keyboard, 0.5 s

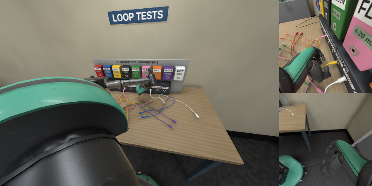R 513 381 -233, -42 89 16, 65 17 74, 12, tips 17 28 106, 18 66 108, 6 43 74, -10 40 66, -21 39 60. L -1 490 616, 20 87 46, 98 -14 -16, 10, tips 18 -29 107, 18 -65 108, 6 -43 78, -10 -40 66, -22 -40 59. Base. Head 52 37. Camera 558, -4 64 77, 100 6 0

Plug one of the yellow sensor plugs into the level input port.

L> a2 r8 s5 z28 thumb -3 21 9 index -3 -19 8 middle 0 1 -3 little 1 1 1
